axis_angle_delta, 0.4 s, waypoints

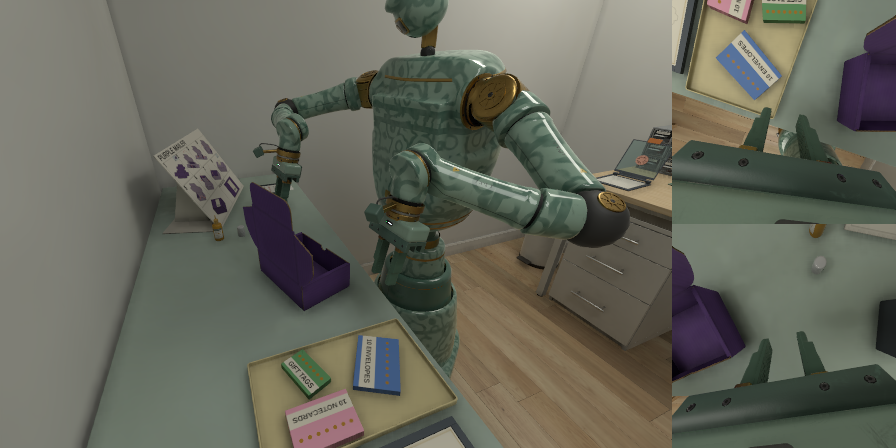R 450 -159 937, 26 -1 -96, -2 -100 0, 35. L 409 301 940, 25 0 -97, -2 -100 -1, 35. Base. Camera 741 695 1314, -44 -77 -46, -87 50 -1

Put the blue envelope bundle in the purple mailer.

left position: 0.0 0.0 0.0
base: 0.5 4.4 -8.9
